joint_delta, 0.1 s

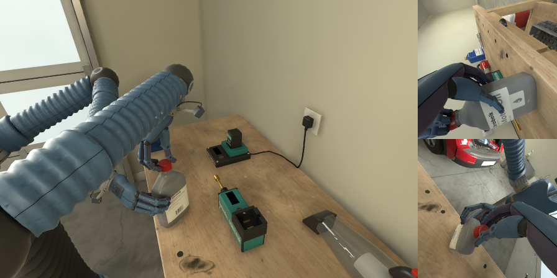R joints 133 34 -108 89 138 -115 -137, 684 -185 232, 11 3 -99, -96 -24 -12, 35, tips 14 20 145, 24 69 142, 6 70 143, -11 64 137. L joints 120 14 -102 121 32 -66 32, 646 -202 109, 84 11 -53, -17 98 -7, 52, tips 15 -7 144, 22 -72 143, 6 -74 143, -10 -76 138. Torso joints 227. Camera 640 -741 636, 26 81 -53, 94 -34 -5

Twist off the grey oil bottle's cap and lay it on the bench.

R506498494500503502498485t503522500i498484496m500489497r500500500 L500501500500501501500485t500468501i499522493m500513495r500506499
